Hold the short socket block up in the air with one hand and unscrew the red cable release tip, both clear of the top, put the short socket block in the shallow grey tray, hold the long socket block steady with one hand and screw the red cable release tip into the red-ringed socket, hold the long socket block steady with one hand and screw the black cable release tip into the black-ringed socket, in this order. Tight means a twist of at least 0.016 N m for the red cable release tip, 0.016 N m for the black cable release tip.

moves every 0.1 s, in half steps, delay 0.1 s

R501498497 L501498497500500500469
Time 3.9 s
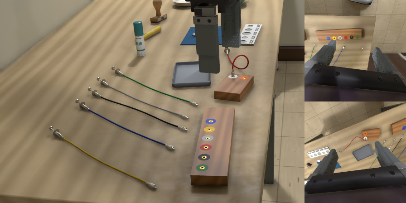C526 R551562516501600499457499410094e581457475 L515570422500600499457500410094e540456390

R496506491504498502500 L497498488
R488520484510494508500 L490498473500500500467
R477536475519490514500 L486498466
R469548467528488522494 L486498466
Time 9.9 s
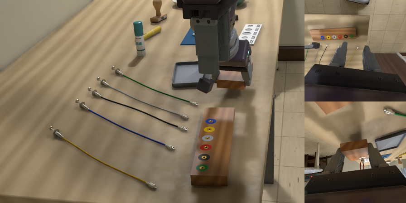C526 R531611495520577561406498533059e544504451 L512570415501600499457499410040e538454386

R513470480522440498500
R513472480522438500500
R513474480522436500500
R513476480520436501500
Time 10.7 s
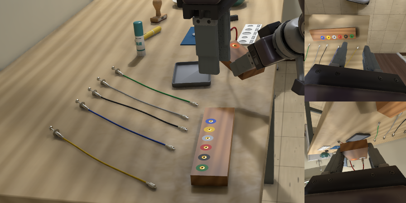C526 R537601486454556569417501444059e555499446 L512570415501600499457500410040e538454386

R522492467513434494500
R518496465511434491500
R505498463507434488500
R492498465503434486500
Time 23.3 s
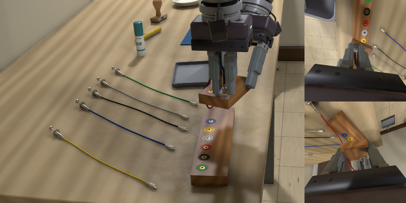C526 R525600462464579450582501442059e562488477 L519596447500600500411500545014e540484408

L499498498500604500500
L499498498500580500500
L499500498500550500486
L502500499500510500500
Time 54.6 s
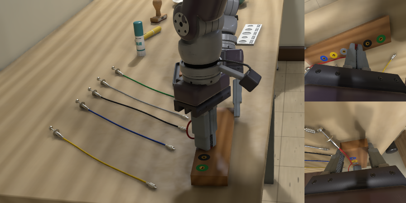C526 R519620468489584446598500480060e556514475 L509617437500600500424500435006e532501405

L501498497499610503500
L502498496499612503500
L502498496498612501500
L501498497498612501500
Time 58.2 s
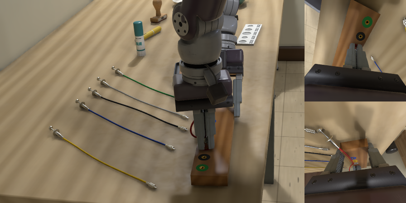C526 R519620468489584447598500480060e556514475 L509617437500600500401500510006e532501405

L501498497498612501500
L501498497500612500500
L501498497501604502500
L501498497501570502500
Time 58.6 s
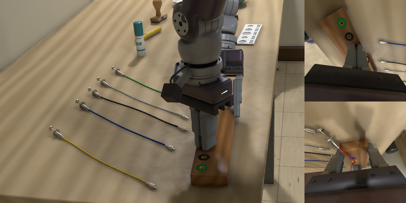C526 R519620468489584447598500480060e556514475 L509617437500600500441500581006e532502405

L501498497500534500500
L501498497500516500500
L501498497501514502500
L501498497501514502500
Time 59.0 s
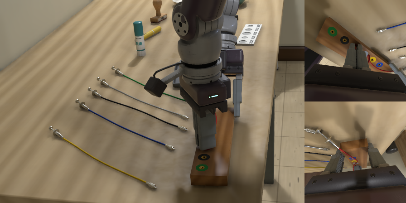C526 R519620468489584447598500480060e556514475 L509617437500600500473500596006e532502405

L501498497500510500510
L501498497500490500508
L501498497500466500500
L502498499500432500500
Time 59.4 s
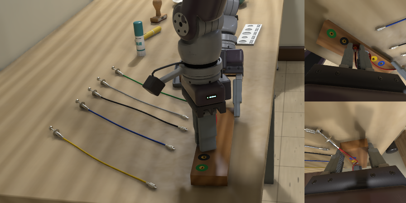C526 R519620468489584447598500480060e556514475 L509617437500600500476500597015e532501405

L502498499500404500500
L501498497500390500500
L501498497502388499500
L501498497502388499500
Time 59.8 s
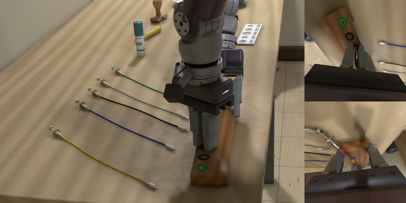C526 R519620468489584447598500480060e556514475 L509617437500600500423500564014e532502405

L501498497502388499500
L501498497502390499500
L501498497501390497500
L502498499499388498500
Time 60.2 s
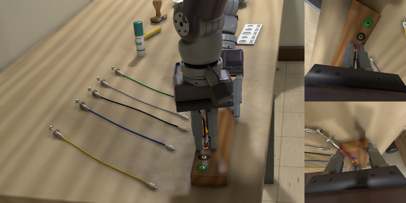C526 R519620468489584447598500480060e556514475 L509617437500600501401500486014e532501405

L502498499500392500500
L502498496500418500500
L502498496502448499500
L501498497502474499500
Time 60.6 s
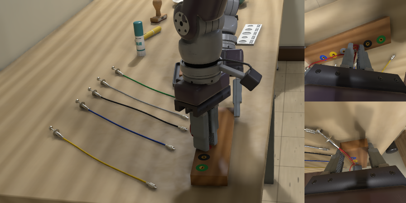C526 R519620468489584447598500480060e556514475 L509617437500600500436500423014e532502405

hold
hold
hold
L501498497500504500486
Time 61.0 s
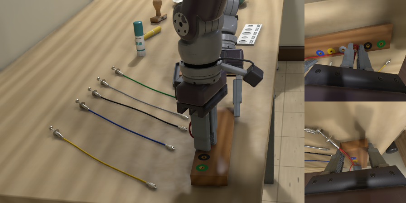C526 R519620468489584447598500480060e556514475 L509617437500600500446500416014e532501405

L501498497500518500500
L501498497500536500500
L501498497501568502500
L501498497499596503500
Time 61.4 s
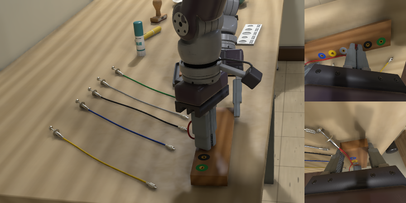C526 R519620468489584447598500480060e556514475 L509617437500600500435500424006e532502405

L501498497498608501500
L501498497500612500500
L501498497500612500500
L501498497499606503500
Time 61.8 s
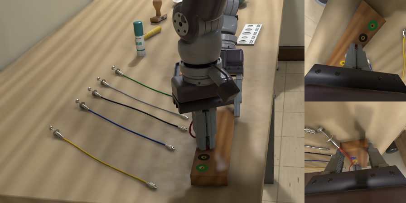C526 R519620468489584447598500480060e556514475 L509617437500600500400500490006e532502405

L501498497499580503500
L501498497501554502500
L501498497500540500500
L501498497500536500500
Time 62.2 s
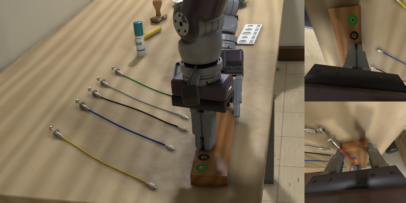C526 R519620468489584447598500480060e556514475 L509617437500600500413500549006e532501405

L501498497500536500500
L501498497500542500500
L501498497501568502500
L501498497501590502500
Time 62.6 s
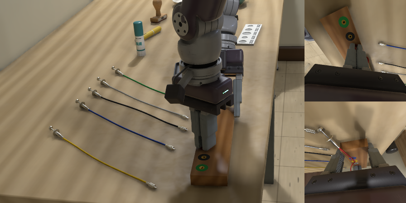C526 R519620468489584447598500480060e556514475 L509617437500600500431500572006e532502405

L501498497499578503500
L501498497498548501510
L501498497500510500508
L501498497502472499500
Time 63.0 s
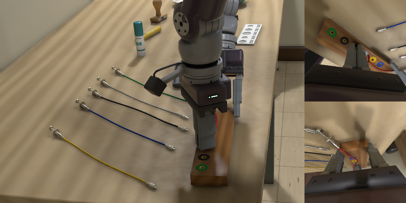C526 R519620468489584447598500480060e556514475 L509617437500600500477500597014e532502405

L502498499502432499500
L502498499500402500500
L501498497500390500500
L502498496500394500500
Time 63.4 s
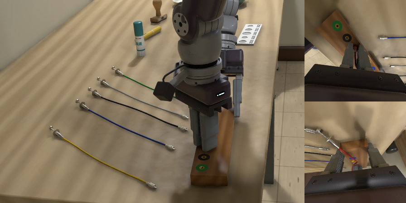C526 R519620468489584447598500480060e556514475 L509617437500600500438500578014e532502405

L502498496500420500500
L502498499502448499500
L501498497502460499500
L501498497500462500500
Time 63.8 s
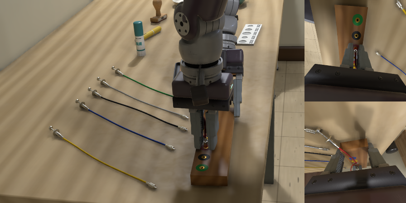C526 R519620468489584447598500480060e556514475 L509617437500600500404500529014e532502405

L501498497500464500500
L502496499500460500500
L501498497500432500500
L501498497502404499500
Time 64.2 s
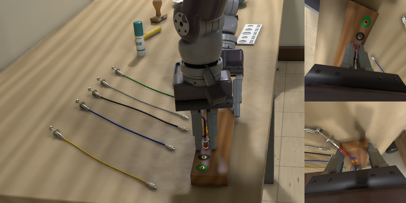C526 R519620468489584447598500480060e556514475 L509617437500600500400500500014e532501405

L501498497502392499500
L501498497502394499500
L502498499502418499500
L501498497500450500486
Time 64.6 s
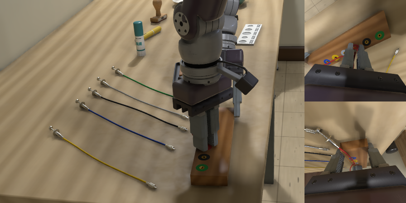C526 R519620468489584447598500480060e556514475 L509617437500600500427500432014e532501405

L501498497500492500500
L501498497500528500500
L501498497500568500500
L501498497500596500500
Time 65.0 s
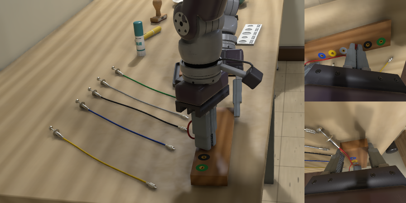C526 R519620468489584447598500480060e556514475 L509617437500600500435500424006e532501405

L501498497500610500500
L501498497499612503500
L501498497499612503500
L501498497498610501500
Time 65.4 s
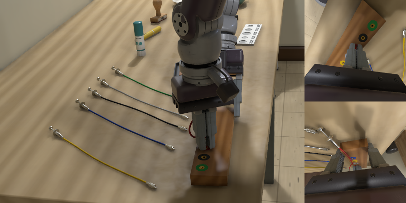C526 R519620468489584447598500480060e556514475 L509617437500600500400500490006e532501405

L501498497500610500500
L501498497501612502500
L501498497501612502500
L501498497499606503500
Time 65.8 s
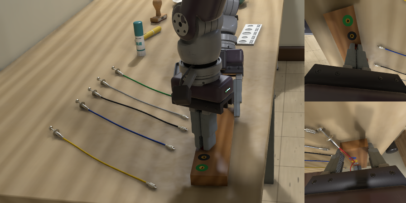C526 R519620468489584447598500480060e556514475 L509617437500600500426500567006e532502405

L501498497499582503500
L501498497500552500500
L501498497500526500500
hold
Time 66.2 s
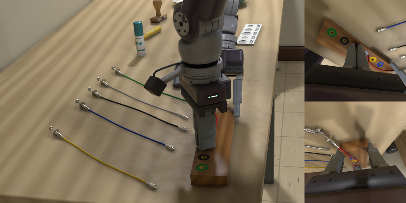C526 R519620468489584447598500480060e556514475 L509617437500600500477500597006e532502405

hold
hold
L501498497500484500510
L501498497500462500508
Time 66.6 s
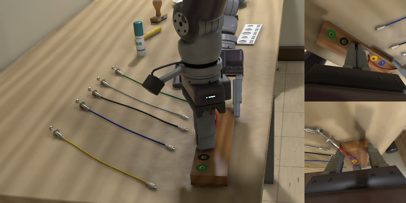C526 R519620468489584447598500480060e556514475 L509617437500600500481500598006e532502405

L501498497500430500500
L501498497502404499500
L501498497502392499500
L501498494500388500500
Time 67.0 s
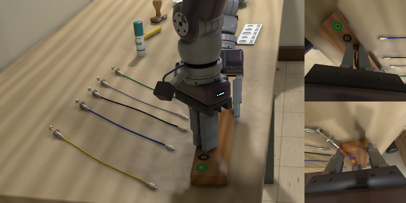C526 R519620468489584447598500480060e556514475 L509617437500600500438500578014e532502405

L501498494500388500500
L502498496502388499500
L504496495502388499500
L505496497502388499500
